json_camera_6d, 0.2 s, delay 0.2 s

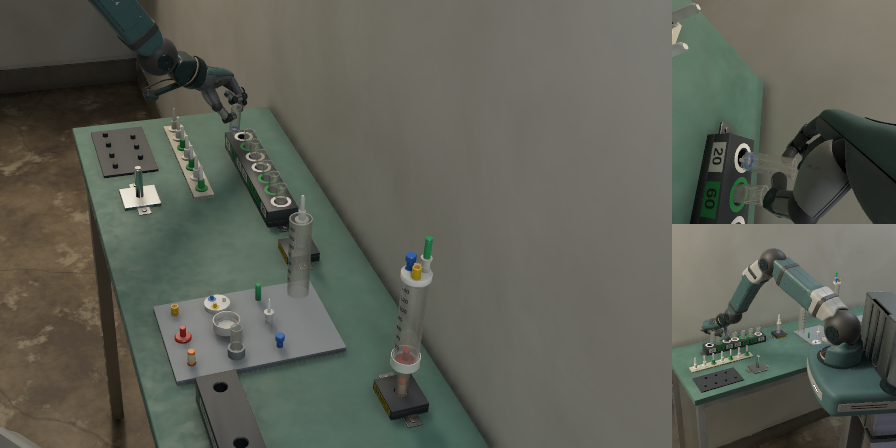R -197 -223 1905, 53 77 37, 37 -60 71, 7, tips 18 31 106, 18 62 108, 7 45 65. Base. Camera 980, 6 -83 -56
{"arm": {"position": [-0.197, -0.223, 1.905], "rotation": [-0.766, 0.242, 0.596, 0.367, -0.596, 0.714], "gripper": 0.007, "thumb": [0.018, 0.031, 0.106], "index": [0.018, 0.062, 0.108], "middle": [0.007, 0.045, 0.065]}, "base": [0.000, 0.000, 0.000]}

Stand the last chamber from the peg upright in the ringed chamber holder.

{"arm": {"position": [-0.181, -0.229, 1.921], "rotation": [-0.761, 0.377, 0.528, 0.265, -0.562, 0.783], "gripper": 0.000, "thumb": [0.018, 0.032, 0.105], "index": [0.018, 0.058, 0.107], "middle": [0.007, 0.044, 0.065]}, "base": [0.000, 0.000, 0.000]}
